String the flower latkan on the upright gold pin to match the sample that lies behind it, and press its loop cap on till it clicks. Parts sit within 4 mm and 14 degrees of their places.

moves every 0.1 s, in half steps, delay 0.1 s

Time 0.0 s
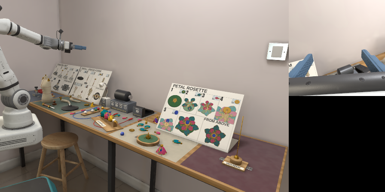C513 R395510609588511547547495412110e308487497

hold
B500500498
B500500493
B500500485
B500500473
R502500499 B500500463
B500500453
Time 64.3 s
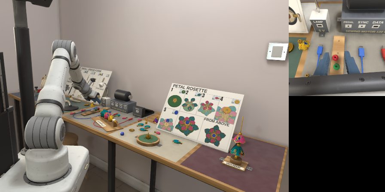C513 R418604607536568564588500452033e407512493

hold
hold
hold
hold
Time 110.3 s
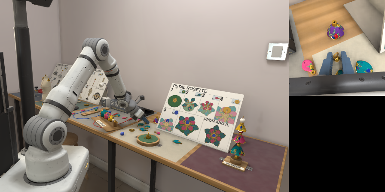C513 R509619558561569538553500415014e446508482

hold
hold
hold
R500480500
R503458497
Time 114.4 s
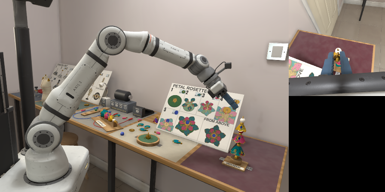C513 R596559453568569478469500405013e470499438

hold
R517500493
R532502485
R539508481
R535508485
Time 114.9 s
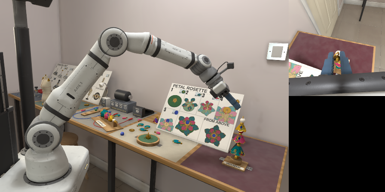C513 R600560452568570478469500405013e473500438

R523510490
R513514494
R503514497
R500514500
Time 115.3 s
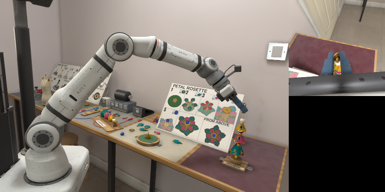C513 R605562450568569478469500405013e477504438

R500514500
R500514500
R500514500
R500514500
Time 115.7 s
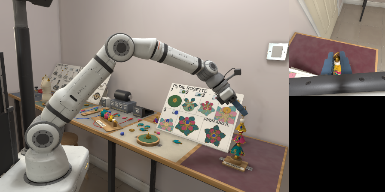C513 R605565450568569478469500405013e478504438

R500514500
R500514500
R500514500500500500500
R500518500
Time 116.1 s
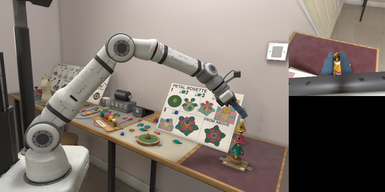C513 R605567450569569478469500405013e478504438

R502520499
R503520500
R503520500
hold
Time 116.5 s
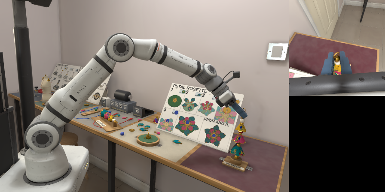C513 R605567450570568478469500405013e478504438

hold
R502510499
R500500500
R500492500
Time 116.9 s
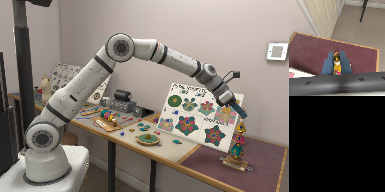C513 R605567450569568478469500405013e478504438

R500484500
R499484498
hold
hold
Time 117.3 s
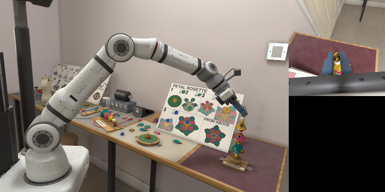C513 R605565450569569478469500405013e478504438

hold
R498506501
R498514501
R500514500
R500508500500500500519
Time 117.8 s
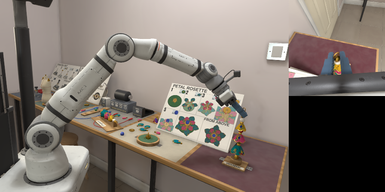C513 R605567450569569478469500405013e478504438

hold
hold
hold
R497498500500500500538
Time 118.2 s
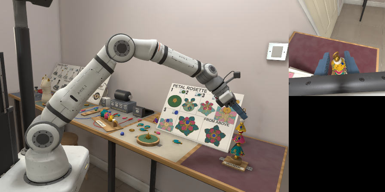C513 R605568450569569478469500405032e478504438

R483492505
R464484513
R439470522
R423460525
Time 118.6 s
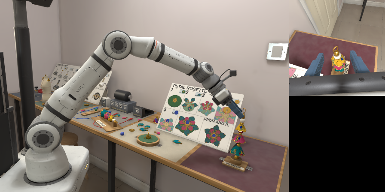C513 R600565452569569478469500405063e475502438

R416450526
R417448527
R433456521
R454470514
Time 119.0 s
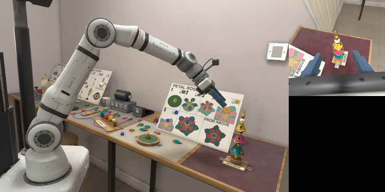C513 R583555457569569478469500405070e461493438

R477486507
R494496502
hold
hold
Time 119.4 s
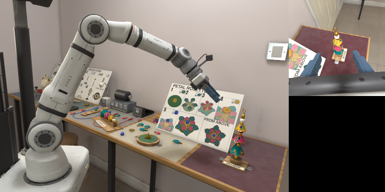C513 R579553458569569477469500405070e455490437

hold
hold
hold
hold
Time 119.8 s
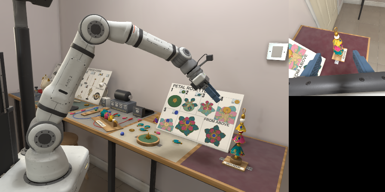C513 R579553458569569477469500405070e455490437

hold
hold
hold
hold
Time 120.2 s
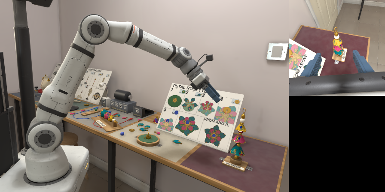C513 R579553458569569477469500405070e455490437

done
